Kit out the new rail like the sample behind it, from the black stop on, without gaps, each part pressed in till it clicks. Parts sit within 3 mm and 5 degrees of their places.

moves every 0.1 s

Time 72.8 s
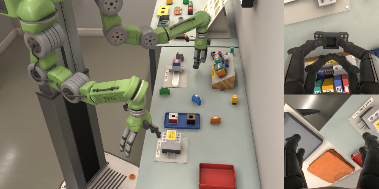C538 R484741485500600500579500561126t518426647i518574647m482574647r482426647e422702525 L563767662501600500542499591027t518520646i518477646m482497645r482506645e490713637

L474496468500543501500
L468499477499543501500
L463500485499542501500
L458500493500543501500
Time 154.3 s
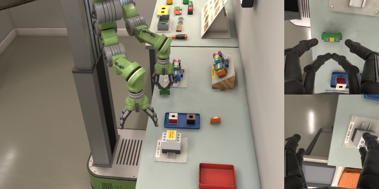C538 R481753525500600501600500504126t518426647i518574647m482574647r482426647e455710595 L511773613500600500600500494054t518535647i518464646m482493647r482507647e477718682

L499513501t500495500i500505501
L499509501t500495500
Lt500495500i500505500
Lt500495500i500506500m500502499r500498500
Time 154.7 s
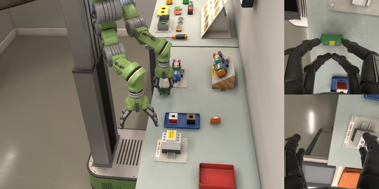C538 R481753525500600500600500504126t518426647i518574647m482574647r482426647e455710595 L511777613500600500600500494044t518529647i518469647m482493647r482507647e476720682

Lt500495500i500506500
Lt500495500i500506500r500500499
Lt500495500i500506500
Lt500494498i500510497m500510495r500490495
Lt500482493i500527489m500526485r500473485
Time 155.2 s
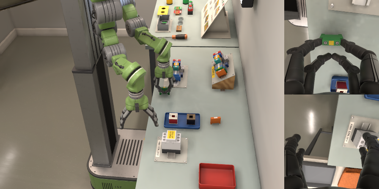C538 R481753525500600500600500504126t518426647i518574647m482574647r482426647e455710595 L511777613500600500600500494034t518524647i518474647m482494647r482507646e476720682

Lt500471486i500541478m500538472r500461472
Lt500469485i500543476m500540469r500459469
Lm500540469
L500499502
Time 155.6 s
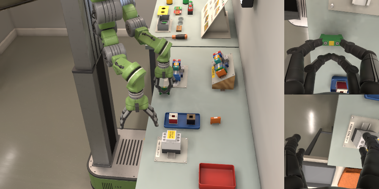C538 R481753525500600501600500504126t518426647i518574647m482574647r482426647e455710595 L511777613500600500600500494031t518523646i518476646m482495646r482504645e476720682

L502494505
L505488509500501499500
L510478517
L515471525500502500500
